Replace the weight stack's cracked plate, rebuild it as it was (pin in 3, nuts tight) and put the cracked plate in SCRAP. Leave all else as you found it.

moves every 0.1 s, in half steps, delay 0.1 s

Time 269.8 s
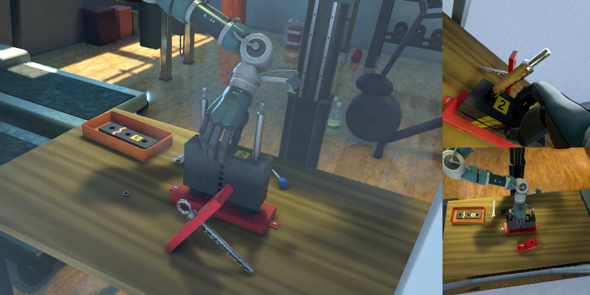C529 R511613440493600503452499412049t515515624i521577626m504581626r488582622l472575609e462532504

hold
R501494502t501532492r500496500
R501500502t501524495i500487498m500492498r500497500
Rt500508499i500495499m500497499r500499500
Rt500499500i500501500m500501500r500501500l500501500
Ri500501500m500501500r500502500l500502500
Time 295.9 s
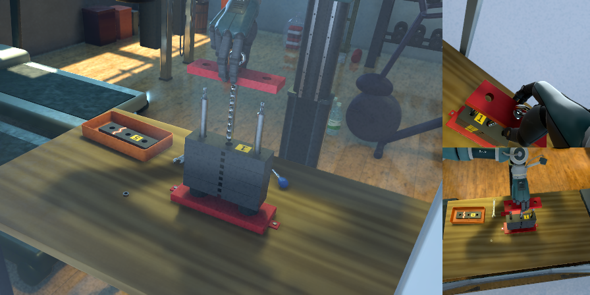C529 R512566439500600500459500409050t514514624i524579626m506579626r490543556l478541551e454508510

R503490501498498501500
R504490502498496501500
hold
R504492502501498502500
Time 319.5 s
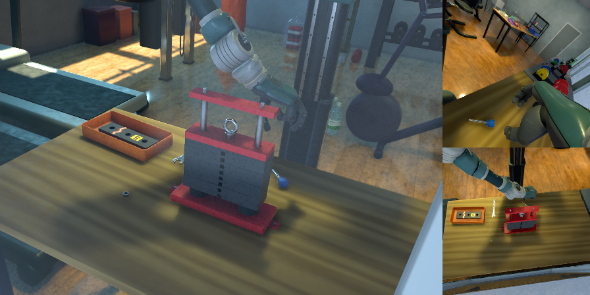C529 R544610466511599505599489502046t515516624i524577625m506578625r490540566l478539560e470502487

R534606502496464531500
R524592497496476519500e564576470
R514572496496488509500e527574495
R507550496498494504500e508554505
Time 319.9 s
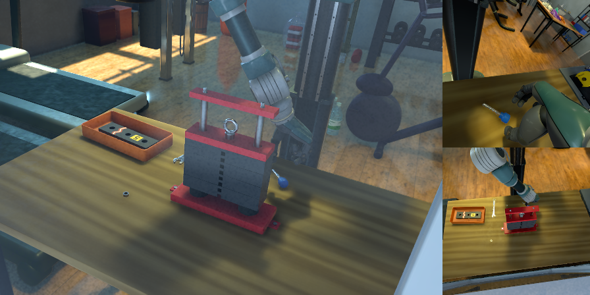C529 R550632466487599502595511530046t515516624i524577625m506578625r490540566l478539560e492513471

R505526497e500536507
R504510500e496514505
Re498502501
hold
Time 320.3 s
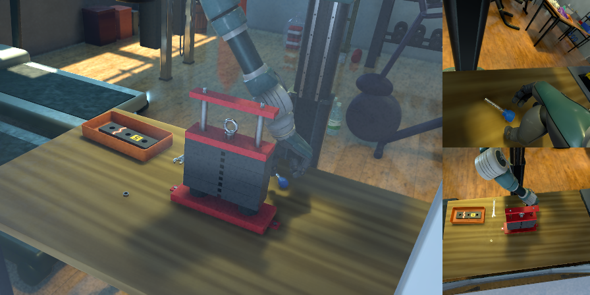C529 R551639466486599501594513533046t515516624i524577625m506578625r490540566l478539560e493521472

hold
R504512500499500503500t500504500i500496500m500496500e499518506
R507524500499498503500t501508499i500497500m500497500l501500499e499536510
R506530501t500502500i500499500m500499500l501500500e495542515
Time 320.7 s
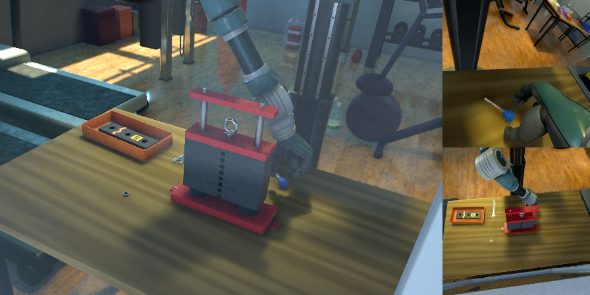C529 R551640465485599501594514533045t515517625i524576625m506577625r490540566l478539560e493522472

R500528500t500504499i500498500m500498500e490540518
R498518501t501512498i499494500m500494499r500501498l500501498e491526513
Rt500502500i500499500m500499500r500501500l500501500e496510505
Rt500496501r500500501l500500501
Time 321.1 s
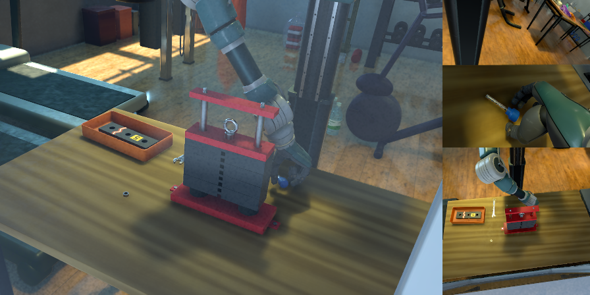C529 R551646466485599501593514533033t515524624i524572625m506573625r490540565l479539559e492529475

hold
Rt500501500i500498500m500498500
Rt500505500i500496500m500496500
hold
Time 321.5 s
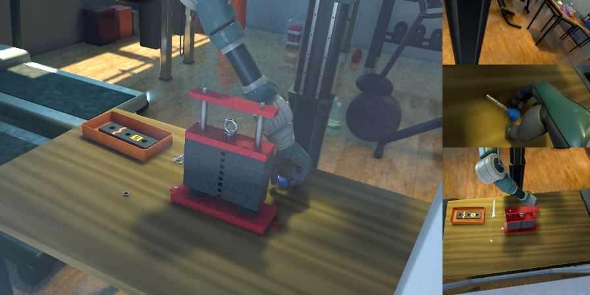C529 R551646465485599501593514533034t515523624i524572625m506572625r490540566l479539560e492529475

Rt500504500i500496500m500496500
Rt500504500i500496500m500496500
Ri500496500m500496500
Rt499504500i500496500m500496500
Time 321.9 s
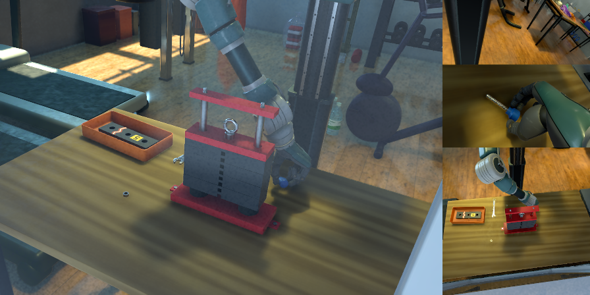C529 R551646465485599501593514533023t516529624i524567625m506567625r490540566l479539560e492529475

Rt499503500i500496500m500496500
Rt500499500i500496500m500499500
Ri500496500m500501500
Rt500506499i500499500m500498500
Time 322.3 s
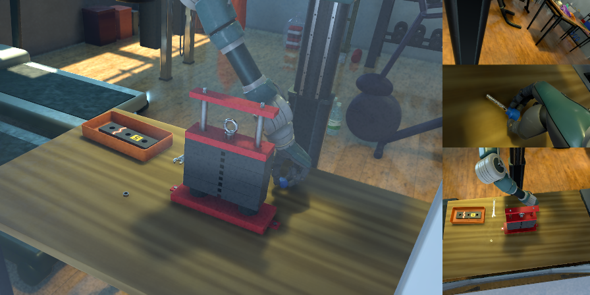C529 R551646465485599501593514533020t515529625i524563625m506565625r490540566l479539560e492529475

Rt501515496i499497499m500494498r500500497l500500498
R503498501l501500497
R503490501t501514496i499494498m500494497r500500497
R504482502500498500500t501514496m500493497r500500497l501501497e489494505
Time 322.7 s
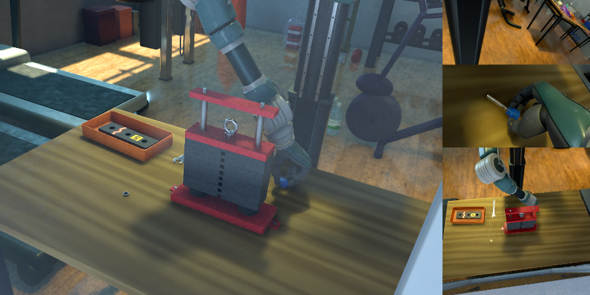C529 R551646465485599501593514533017t515532624i524563626m506564625r490540564l479539557e492529475

R502482503501492502500r500500497e489496505
R500488504500484504500r500500497l500500498e493508507
R501492502499470506500r500500497l500500498e499516506
R499494506500456507500e505520504
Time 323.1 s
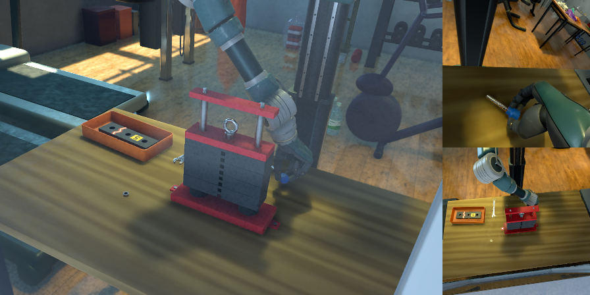C529 R551642466483599499590516541017t515532624i524563625m506564625r490540560l479540555e491529475

R491492508499442510500r500501497l500501498e508522505
R485486510497434511500e504520507
R477480512495428510500t501515495i499493497m500492497l500501498e495520510
R471472514493426511500t501516495r500501499e483518518
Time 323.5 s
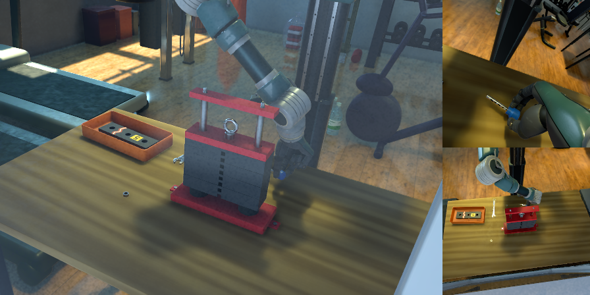C529 R548640467479597489562522575016t515532624i524562625m506564625r490541557l478541552e491533476

R463464516492426510500t501518494i498492497m499491496l500501499e471516525
R457456515491426508500t502520493i498491497m499490496r500501499e463508528
R454452513489426509500r499501499e466486517
R454450510488426507500r499501499e471456502
